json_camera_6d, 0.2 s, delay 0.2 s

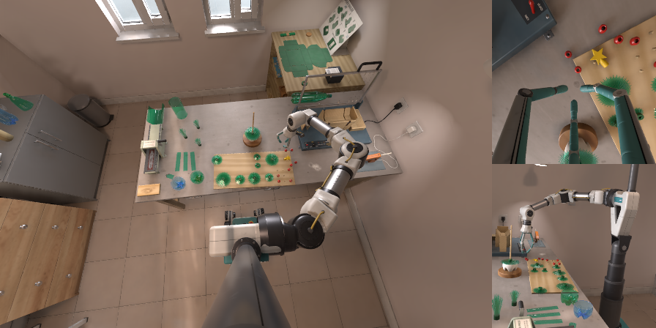R 274 -153 1204, -3 33 94, -81 55 -21, 30, tips 0 -21 200, 18 11 199, -18 11 199. Base. Camera 1155, 0 -37 -93
{"arm": {"position": [0.274, -0.153, 1.204], "rotation": [0.586, 0.770, -0.253, -0.810, 0.547, -0.212], "gripper": 0.030, "thumb": [0.000, -0.021, 0.200], "index": [0.018, 0.011, 0.199], "middle": [-0.018, 0.011, 0.199]}, "base": [0.000, 0.000, 0.000]}

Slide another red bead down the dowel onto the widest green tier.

{"arm": {"position": [0.348, -0.126, 1.232], "rotation": [0.587, 0.753, -0.299, -0.810, 0.545, -0.217], "gripper": 0.030, "thumb": [0.000, -0.021, 0.200], "index": [0.018, 0.010, 0.199], "middle": [-0.019, 0.011, 0.199]}, "base": [0.000, 0.000, 0.000]}
